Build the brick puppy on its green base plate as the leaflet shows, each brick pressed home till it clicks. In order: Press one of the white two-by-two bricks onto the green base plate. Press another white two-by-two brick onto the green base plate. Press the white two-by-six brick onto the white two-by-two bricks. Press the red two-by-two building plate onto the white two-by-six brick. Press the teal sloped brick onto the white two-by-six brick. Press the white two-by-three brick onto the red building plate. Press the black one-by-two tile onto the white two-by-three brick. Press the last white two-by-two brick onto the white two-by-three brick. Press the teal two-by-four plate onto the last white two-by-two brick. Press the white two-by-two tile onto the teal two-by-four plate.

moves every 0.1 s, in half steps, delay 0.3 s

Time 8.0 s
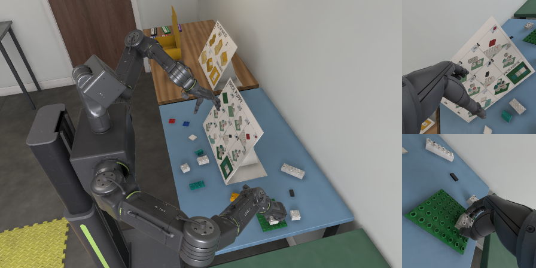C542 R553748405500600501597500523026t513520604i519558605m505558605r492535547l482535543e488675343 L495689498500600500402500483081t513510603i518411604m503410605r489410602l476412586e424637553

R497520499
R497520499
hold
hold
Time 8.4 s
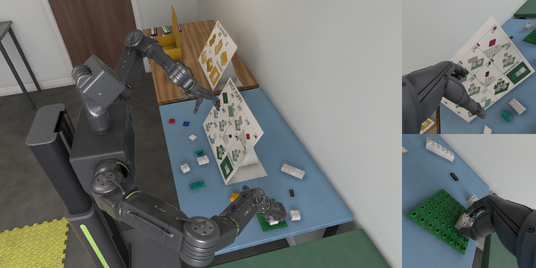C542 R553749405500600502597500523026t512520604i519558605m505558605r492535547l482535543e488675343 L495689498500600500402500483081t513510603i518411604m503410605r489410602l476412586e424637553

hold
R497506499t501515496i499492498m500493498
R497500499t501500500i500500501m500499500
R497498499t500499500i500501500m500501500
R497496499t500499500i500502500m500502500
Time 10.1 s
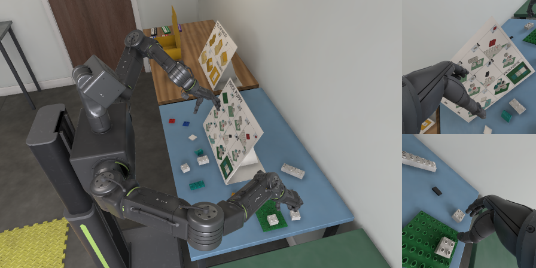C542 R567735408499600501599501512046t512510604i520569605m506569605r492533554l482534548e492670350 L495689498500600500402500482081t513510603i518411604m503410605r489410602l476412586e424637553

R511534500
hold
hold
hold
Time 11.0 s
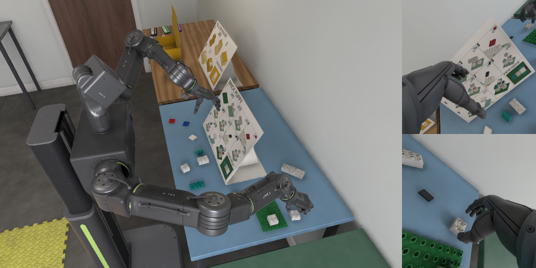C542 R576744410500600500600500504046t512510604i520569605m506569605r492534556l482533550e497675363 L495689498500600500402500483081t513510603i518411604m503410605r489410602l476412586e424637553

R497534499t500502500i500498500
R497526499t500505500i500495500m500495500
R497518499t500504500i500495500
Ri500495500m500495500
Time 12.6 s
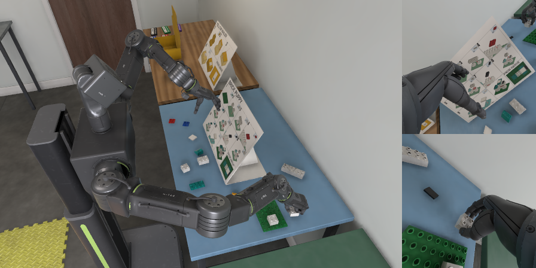C542 R572744411500600500600500506026t513520604i519558605m505558605r492534553l482533548e496676362 L495689498500600500402500483081t513510603i518411604m503410605r489410602l476412586e424637553

R410538534501482502500r500500498l500500498
R444550521
R470546510
R486530503r499501498l500501499
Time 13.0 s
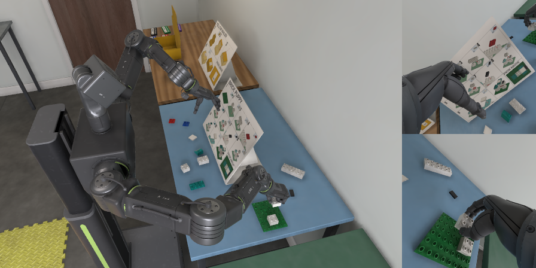C542 R555739418501600500598499518026t513520604i520558605m506559605r492534551l482533546e493670354 L495689498500600500402500483081t513510603i518411604m503410605r489410602l476412586e424637553

hold
R496506500
hold
hold
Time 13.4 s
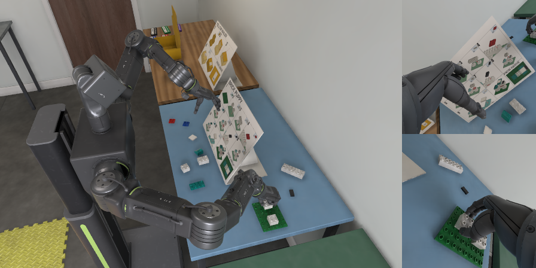C542 R550746420500600500598500522026t513520604i520558605m506559605r492534549l482534544e493673353 L495689498500600500402500483081t513510603i518411604m503410605r489410602l476412586e424637553

Rm499486494r500501499l500501499
hold
R497500499
R497504499
R497506499
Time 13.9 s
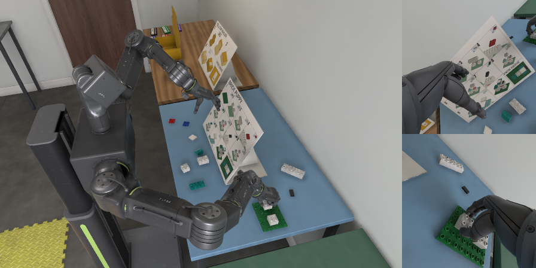C542 R550747420500600500598500522026t513520604i520558605m506559605r491535548l482534544e493674353 L495689498500600500402500483081t513510603i518411604m503410605r489410602l476412586e424637553

R498508501
R498508501
R498508501
R497508499
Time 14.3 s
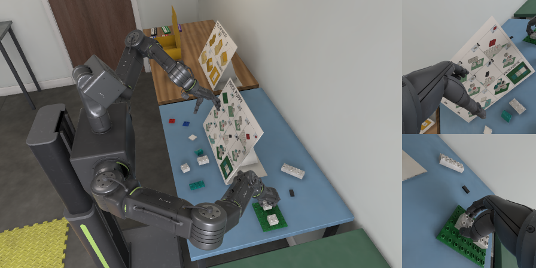C542 R550747420500600500598500522026t513520604i520558605m506558605r491536547l482535543e493674353 L495689498500600500402500483081t513510603i518411604m503410605r489410602l476412586e424637553

R497510499
R497514499
R497518499
R497518499
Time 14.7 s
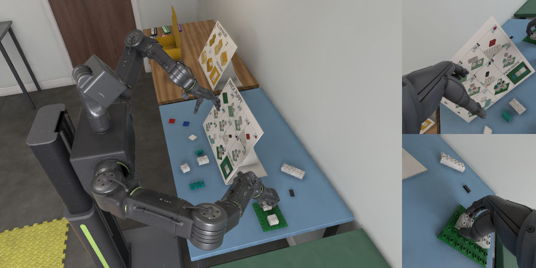C542 R550749420500600500598500522026t513520604i520558605m506558605r491536547l482535543e493675353 L495689498500600500402500483081t513510603i518411604m503410605r489410602l476412586e424637553

hold
R497512499
hold
hold
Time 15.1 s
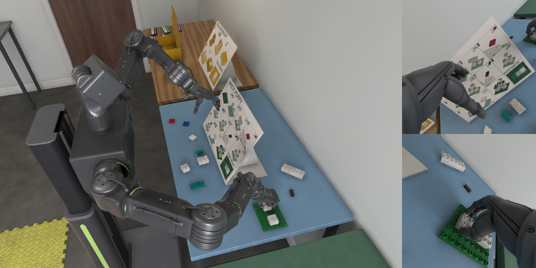C542 R550750420500600500598500522026t513520604i520558605m506558604r491536547l482535543e493676354 L495689498500600500402500483081t513510603i518411604m503410605r489410602l476412586e424637553

R497506499t501515496i499492498m499493498
R497500499t500501500i500500501m500500501
R497498499t500499500i500501500m500501500
R497496499t500499500i500502500m500502500
Rt500499499i500502499m500502499
R497490499t500498500i500503500m500503500e501492502
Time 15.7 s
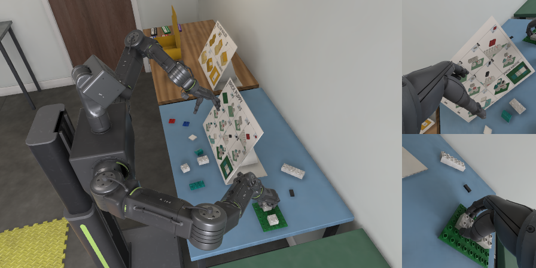C542 R550750420500600500598500522027t513519604i520558605m506558605r491536547l482535543e493676354 L495689498500600500402500483081t513510603i518411604m503410605r489410602l476412586e424637553

R498470496499498498500t500492500i500508500m500508500r500500502l500499503e500478496
R504444490499492498500r500499503e495464489 Le504500498
R525422466500474500500t500495500r500499506l500498505
R549414439499454503500
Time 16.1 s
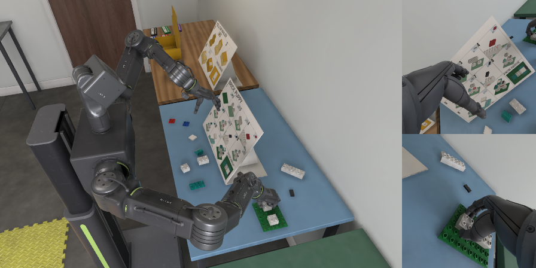C542 R550749420500600500598500522031t512517604i520561605m506561604r491536547l482535543e493675353 L495689498500600500402500483081t513510603i518411604m503410605r489410602l476412586e424637553

R572428412501438502500i500501500l500500502
R587448396500430500500r500500502l501500501
R590474392503430497500l501500501
R586496398503434497500m500500501
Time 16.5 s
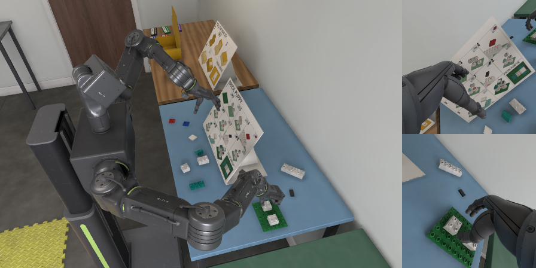C542 R553739416500600499595501532046t512510604i520568605m506568605r492534552l482533548e491669349 L495689498500600500402500483081t513510603i518411604m503410605r489410602l476412586e424637553

R568510418503444497500r500500501l500500501
R549518439503456497500l500500501
R528516463r500499501
R511510480501486497500
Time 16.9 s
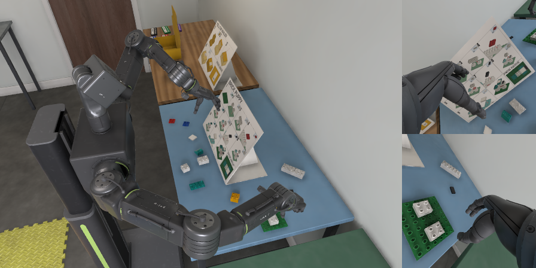C542 R567734400498600499577502564046t512510604i520568605m506568605r492534554l482533549e490672346 L495689498500600500402500483081t513510603i518411604m503410605r489410602l476412586e424637553

R503504492
hold
hold
hold
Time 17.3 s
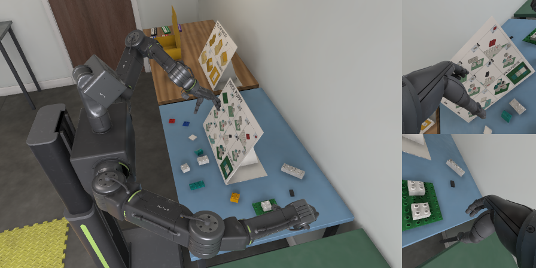C542 R574736392499600500564500577046t512510604i520568605m506568606r492534555l482533550e491679350 L495689498500600500402500483081t513510603i518411604m503410605r489410602l476412586e424637553

hold
B502505501
B506515502
B510527504
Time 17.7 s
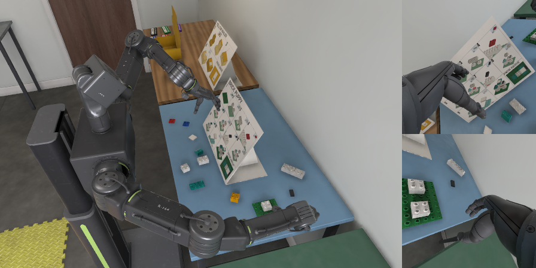C542 R574737392500600500563500578046t512510604i520568605m506568606r492534555l482533550e492679350 L495689498500600500402500483081t513510603i518411604m503410605r489410602l476412586e424637553

B514538507
B518548508
B520555509
B521558509
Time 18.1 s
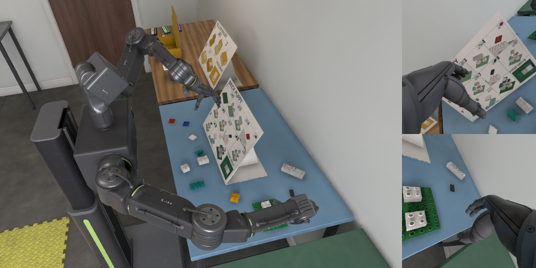C542 R576737401500600501562499578046t512510604i520568605m506568606r492534555l482533550e493679358 L496689506500600500402500482081t513510603i518411604m503410605r489410602l476412586e424637559

B522559510
B522557510
R497498499 B519553509
B516545507
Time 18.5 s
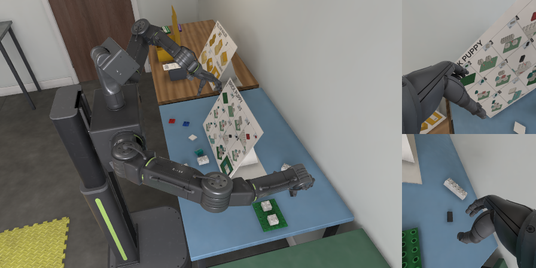C542 R581737432500600500560500580046t512510604i520568605m506568606r492534555l482533550e499679384 L498689535500600500402500479081t513510603i518411604m503410605r489410602l476412586e425637584

B513536506
B510524504
B505512502
hold
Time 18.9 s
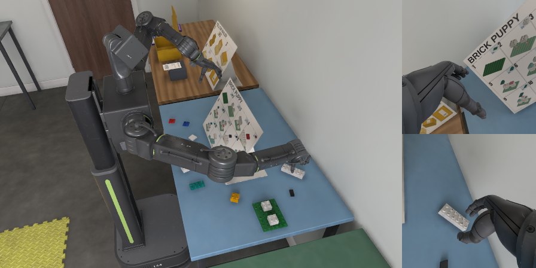C542 R585736460500600500558500582046t512510604i520568605m506568606r492534555l482533550e505679410 L500689561500600499403500477081t513510603i518411604m503410605r489410602l476412586e425637609

hold
L497498497
hold
hold
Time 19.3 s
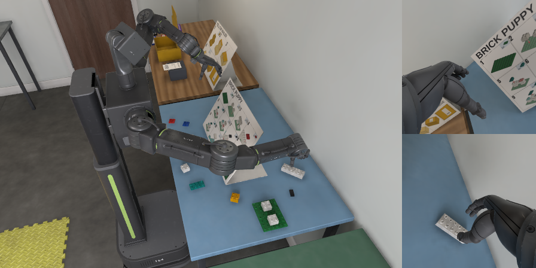C542 R586737465500600500557500582046t512510604i520568605m506568606r492534555l482533550e506679418 L500689566500600500403500476081t513510603i518411604m503410605r489410602l476412586e425637616

hold
hold
hold
hold
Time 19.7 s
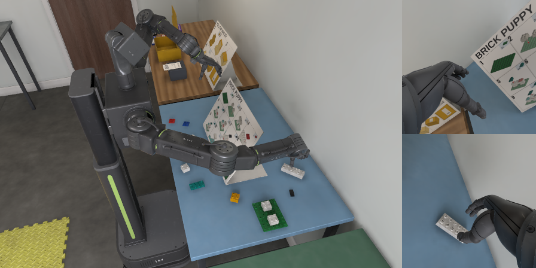C542 R586737465500600500557500582046t512510604i520568605m506568606r492534555l482533550e506679418 L500689566500600500403500476081t513510603i518411604m503410605r489410602l476412586e425637616

hold
R501516502
R503534503
R503544503
R503540501
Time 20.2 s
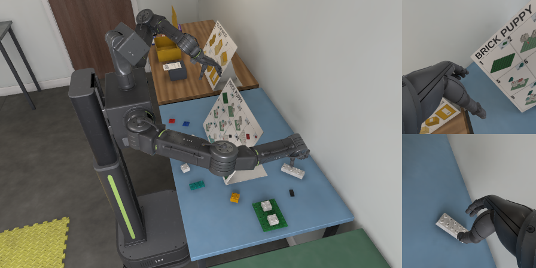C542 R586736465500600500557500582046t512510604i520568605m506568606r492534555l482533550e506679418 L500689566500600500403500476081t513510603i518411604m503410605r489410602l476412586e425637616

R499528503
hold
hold
R497500499
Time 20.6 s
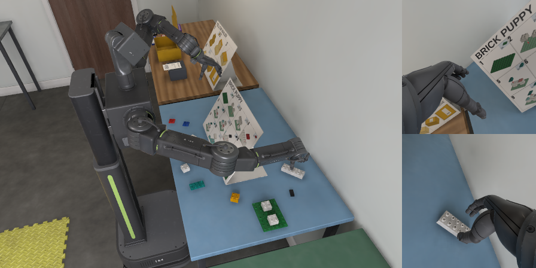C542 R587742466500600500557500582046t512510604i520568605m506568606r492534555l482533550e507683421 L500689566500600500403500476081t513510603i518411604m503410605r489410602l476412586e425637616

hold
hold
R497512497500498500500
R497526497t500501501m500499500
R497532497t501506500i500497500m500497499
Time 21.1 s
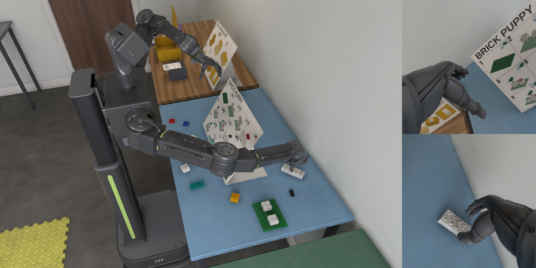C542 R587744466500600500557500582046t512510604i520568605m506568606r492534555l482533550e507684421 L500689566500600500403500476081t513510603i518411604m503410605r489410602l476412586e425637616

R497532499t500503500i500498500m500497500
R496524500t500505500i500495500m500495500
R496516500t500504500i500495500m500495500
Rt500504500i500495500m500495500
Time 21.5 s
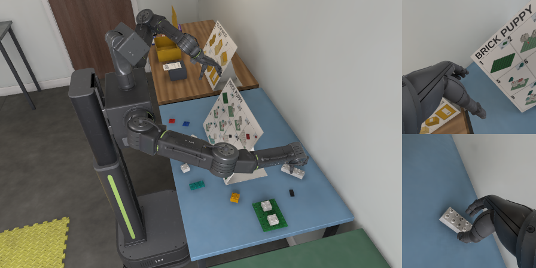C542 R587747465500600500557500582044t512511605i520568605m506567605r492534555l482533550e507686422 L500689566500600500403500476081t513510603i518411604m503410605r489410602l476412586e425637616

Rt500504500i500495500m500495500
R497500499t500504500i500495500m500495500
Rt500504500i500495500m500495500
Rt500501500i500499500m500499500
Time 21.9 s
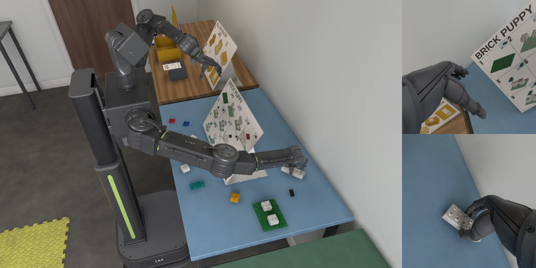C542 R587751465500600500557500582033t513516604i520562605m506562605r492534555l482533550e507688423 L500689566500600500403500476081t513510603i518411604m503410605r489410602l476412586e425637616

R497496499t501514497i499494499m499494498r500500499l500500499
R496478495500504500500t502526492i498489497m499489495r500500497l500500498
R490454487500508500500t503533487i498484495m499484493l501500498
R473434461500518500500t503531488l501501498e479446427
R454426434500528500500t503531487i499482494m499483493r500500498l501501498
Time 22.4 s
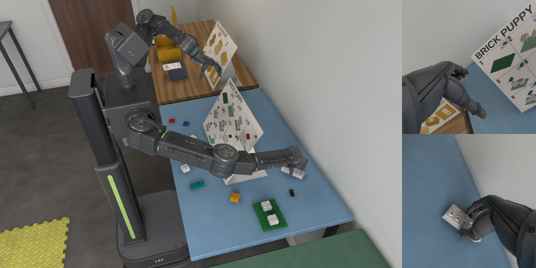C542 R587751465500600500557500582029t513518605i520559606m506559606r492534555l482533550e507688423 L500689566500600500403500476081t513510603i518411604m503410605r489410602l476412586e425637616

R436440407500538500500r500500498
R425464394502542499500r500500498l500500498
R428492397503540501500
R437512413503534501500r500500498l500500498
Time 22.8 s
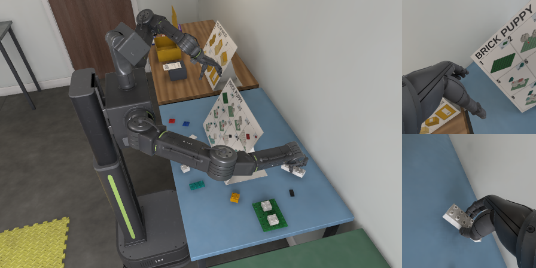C542 R584743460500600500563500578026t513520604i520558605m505558605r492534552l482534547e504681414 L500689566500600500403500476081t513510603i518411604m503410605r489410602l476412586e425637616

R452520435501524502500
R465520456501516502500
R479512474501510502500r500501498l500501499
hold
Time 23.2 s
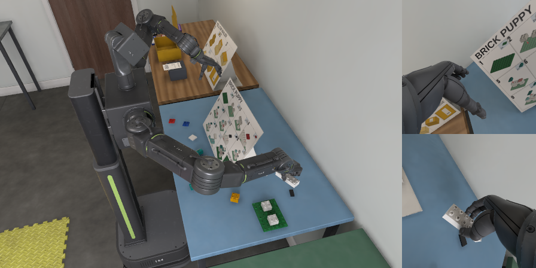C542 R573739445501600500578499562026t513520604i521558605m504558605r492534550l482534545e493675396 L500689565500600500403500476081t513510603i518411604m503410605r489410602l476412586e425637616

hold
hold
hold
hold
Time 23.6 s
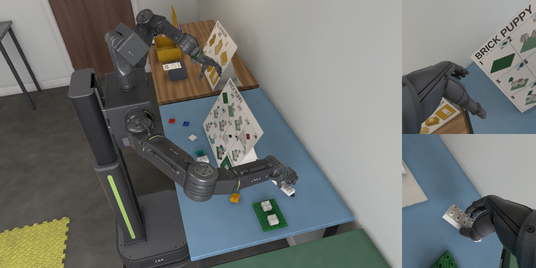C542 R569742439500600501583500556026t513520604i521558605m504558605r492534548l482535544e488675391 L500689565500600500403500476081t513510603i518411604m503410605r489410602l476412586e425637616

R498492501r500501499l500500499e503488503 L498492501e502492499
R498480501e503476503 L498482501e502482499
R498464501e503464503 L498466501e502466499
R498450501e503454501 L496452500e502454499
R498436501e500446500 L496436500e500444500
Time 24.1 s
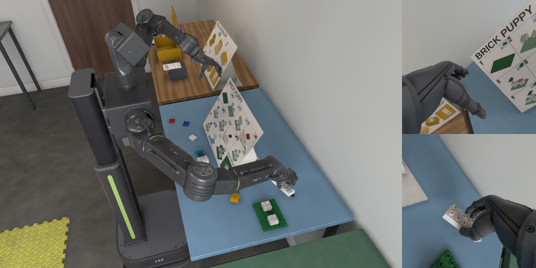C542 R569742439500600501583500556026t513520604i521558605m504558605r492535547l482535543e488675391 L500689565500600500403500476081t513510603i518411604m503410605r489410602l476412586e425637616

R498430501e500440500 L496430500e500440500
R498434501e501438502 L498432501e502440499
R498438501e503440501 L498438501e502440499
R498440501e503442501 L498442501e502442499
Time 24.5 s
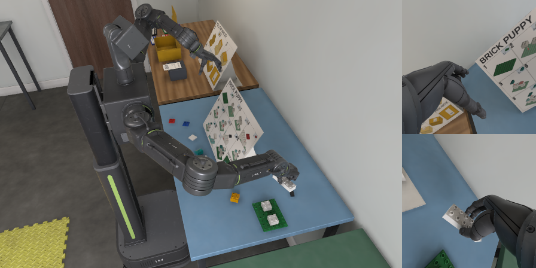C542 R569734439500600501583500556026t513520604i521558605m504558605r492535547l482535543e488668391 L500681565500600500403500476081t513510603i518411604m503410605r489410602l476412586e425631616

R498440501e501444502 L498442501e502442499
R496440502e501442502 L498442501e502442499
R496440500e501442502 L498442501e502442499
R496442500e503444501 L498442501e502444499
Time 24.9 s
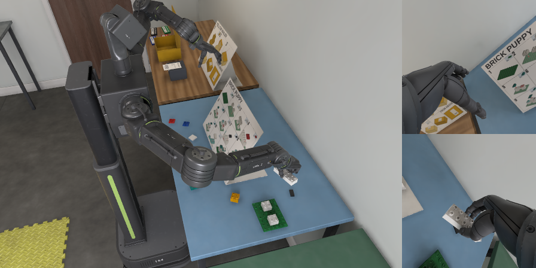C542 R569724439500600501583500556026t513520604i521558605m504558605r492535547l482535543e488659391 L500671565500600500403500476081t513510603i518411604m503410605r489410602l476412586e425621615

R498444501e503446501 L498444501e502446499
R498446501e503448503 L496446502e502448499
R498446501e503448503 L496446502e502446499
R498444501e503446503 L496446502e503444501
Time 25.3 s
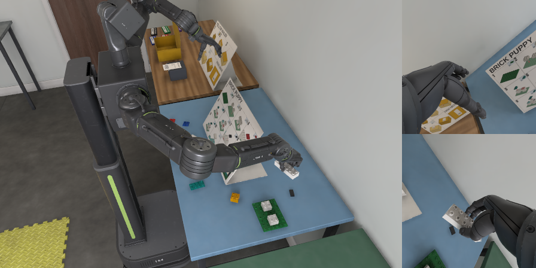C542 R569715439500600501583500556026t513520604i521558605m504558605r492535547l482535543e488649391 L500662565500600500403500476081t513510603i518411604m503410605r489410602l476412586e425612615

R498444501e503444503 L497446499e504442500
R497450499e504444505 L497452499e506444500
R498464501e504456505 L497464499e504456500
hold
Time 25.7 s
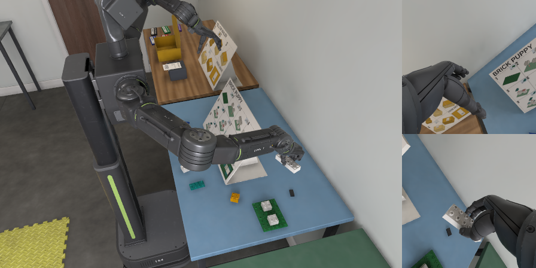C542 R569706439500600501583500556026t513520604i521558605m504558605r492535547l482535543e488641391 L500653566500600500403500476081t513510603i518411604m503410605r489410602l476412586e425604615

hold
hold
hold
R488512487500506500500
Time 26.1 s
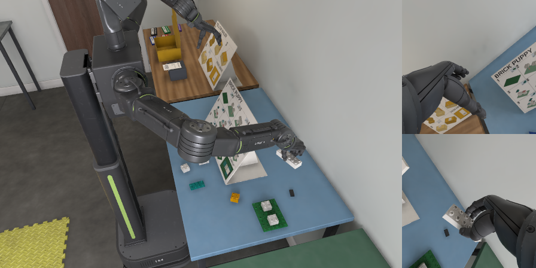C542 R569701439500600501583500556026t513520604i521558605m504558605r492535547l482535543e489634391 L500648565500600500403500476081t513510603i518411604m503410605r489410602l476412586e425597616

R478532472500514500500
R463562450500522500500i497482494m501484494r499501500
R454584434499528498500
R445600423500532500500
R440610416500532500500
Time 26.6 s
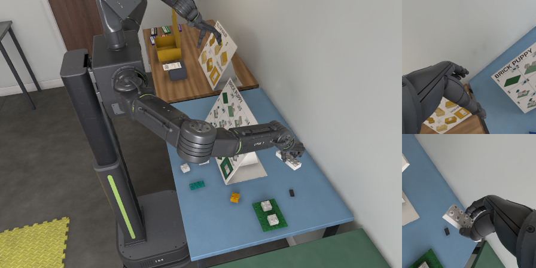C542 R568703437500600501584500554026t513520604i521558605m504558605r492535547l482535543e488634391 L500648565500600500403500476081t513510603i518411604m503410605r489410602l476412586e425596616

R439612414500532500500
R442610420500530500500
R451602433500526500500
R463592450500520500500
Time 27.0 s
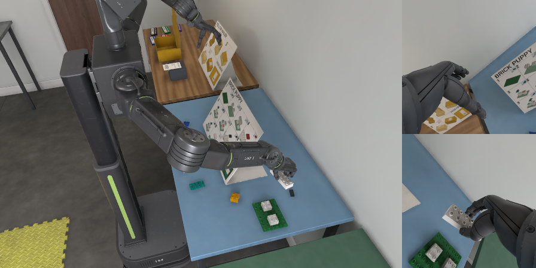C542 R561718426500600501592500539026t512520604i520558605m507558605r491536547l482535543e482638386 L500648565500600500403500476081t513510603i518411604m503410605r489410602l476412586e425596616

R476572469
R486554486
hold
R496514500
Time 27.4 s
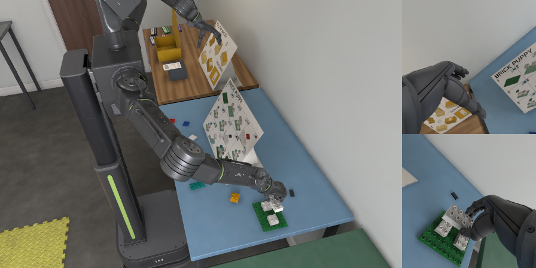C542 R553735415500600501597500525026t512520604i520558605m507558605r491536547l482535543e479644384 L500648565500600500403500476081t513510603i518411604m503410605r489410602l476412586e425596616

R497504499
L496498502
Rt505531488
hold
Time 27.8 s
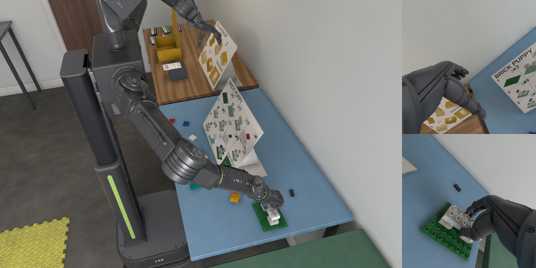C542 R552742413500600501597500523026t512520604i520558605m507558605r491536547l482535543e479647385 L500648565500600500403500476081t513510603i518411604m503410605r489410602l476412586e425596616

hold
hold
hold
R497496503
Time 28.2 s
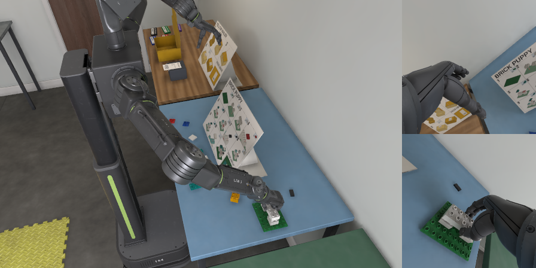C542 R552742412500600501597500523026t513520604i520558605m507558605r491536547l482535543e479648386 L500648565500600500403500476081t513510603i518411604m503410605r489410602l476412586e425596616

hold
hold
hold
R497500497499504498500
R498504494
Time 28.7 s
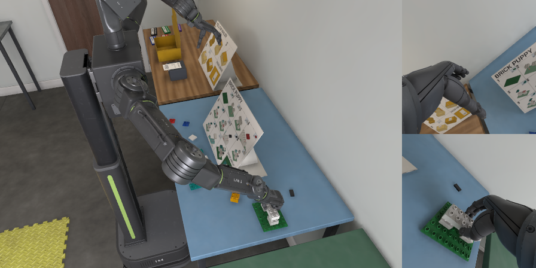C542 R552742413500600501597500523026t513520604i520558605m507558605r491536547l482535543e479647385 L500648565500600500403500476081t513510603i518411604m503410605r489410602l476412586e425596616

R498504494499504498500
hold
R497502499
R498504501
R498506501
